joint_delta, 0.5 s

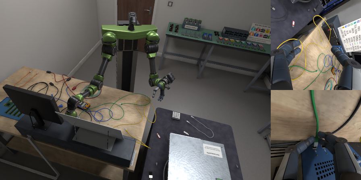R joints 33 43 68 -13 -84 -116, 676 -572 887, 34 24 -91, -1 97 26, 6, tips 0 -10 144, 12 13 146, -12 13 147. L joints 10 25 120 69 -80 123, 644 136 1099, 61 -47 -63, 11 -74 66, 84, tips 0 51 145, 12 -50 147, -12 -50 147. Torso joints 524. Base. Camera 1496 -327 2107, -68 21 -70, 21 97 8

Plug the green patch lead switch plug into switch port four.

R499508487499504502494t500511495i500490496m500486494 L500500500500500500501t500500500i500500500m500500500 B500500500
